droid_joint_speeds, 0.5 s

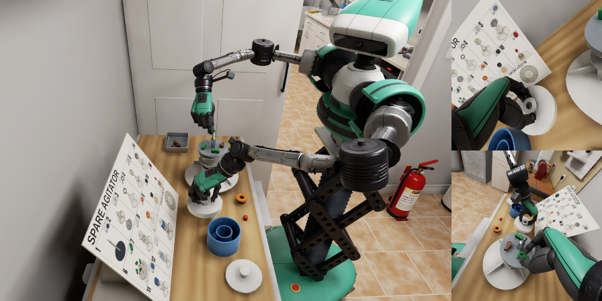R joints 97 30 -96 75 126 -63 -36, 516 -19 209, -22 5 -98, 24 97 -1, 0, tips 15 37 124, 16 58 125, 7 44 65, -11 42 58, -22 41 52. L joints 97 55 -114 105 49 -50 70, 541 216 86, 1 1 -100, -100 0 -1, 30, tips 15 -22 125, 24 -68 125, 6 -67 125, -10 -43 56, -22 -42 51. Torso joints 323. Base. Camera 570 923 751, -10 -83 -56, -99 8 6

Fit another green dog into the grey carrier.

[0.00, -0.05, -0.07, -0.04, 0.04, 0.06, -0.04, 1.00, 0.000, 0.000, 0.000, 0.000, 0.000, 0.000, 0.000, 0.000, 0.000, 0.000, 0.000, 0.000, 0.000, 0.000, 0.000, 0.01, 0.01, 0.00, 0.01, 0.01, 0.00, -0.01, 0.84, 0.000, 0.000, 0.000, 0.000, 0.000, 0.000, 0.000, 0.000, 0.000, 0.000, 0.000, 0.000, 0.000, 0.000, 0.000, -0.005, 0.000, 0.000, 0.000]
